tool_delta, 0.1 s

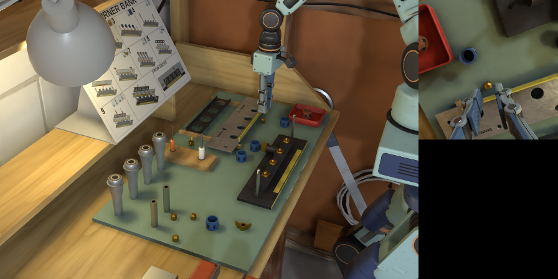R 185 757 1423, 0 100 0, -49 0 -87, 22. Base. Camera 835, 1 53 85, 100 -2 0

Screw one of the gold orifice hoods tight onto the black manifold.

R501499512500500501500 B500500500
